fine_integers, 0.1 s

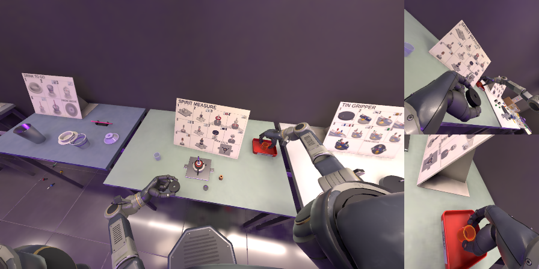R 542 -480 46, 0 0 -100, 86 50 0, 40, tips 15 17 124, 24 72 126, 7 73 125, -10 43 56, -22 42 51. L 331 79 135, -21 -98 0, -98 21 0, 28, tips 15 -17 124, 15 -74 125, 7 -45 62, -10 -43 56, -22 -42 50. Base. Head -9 50. Camera 110 -14 730, 64 -10 -76, -15 -99 0
54209,-47957,4599,15645,27235,-2,3983,1512,1744,12449,2415,7200,12555,682,7256,12503,-1044,4285,5575,-2204,4204,5092,33121,7866,13462,10439,-13031,10526,2788,1489,-1696,12428,1486,-7444,12537,658,-4523,6233,-1006,-4321,5574,-2174,-4202,5041,0,0,0,-1511,8685

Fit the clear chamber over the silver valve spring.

53526,-47338,9175,15693,27209,1,5980,1512,944,12449,2408,8362,12550,682,8456,12503,-1044,4185,5975,-2204,4104,5392,33088,7862,13480,10432,-13028,10531,1281,1598,-3495,12131,1640,-5747,12216,661,-4440,6291,-1019,-4346,5556,-2133,-4203,5037,-4,-2,1,-1527,8676
